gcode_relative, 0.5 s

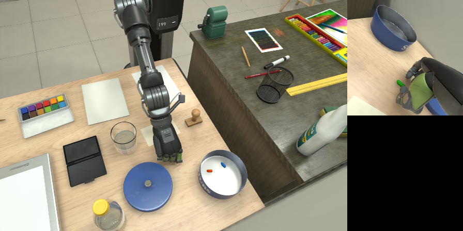R 680 -220 11, -1 0 -100, 100 -1 -1, 13, tips 18 31 98, 21 70 97, 6 50 70, -12 46 63, -26 44 58. Camera 941 -386 688, -49 29 -82, 41 91 8

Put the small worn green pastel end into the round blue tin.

G91 G1 X-0.7 Y-0.3 Z-14.5
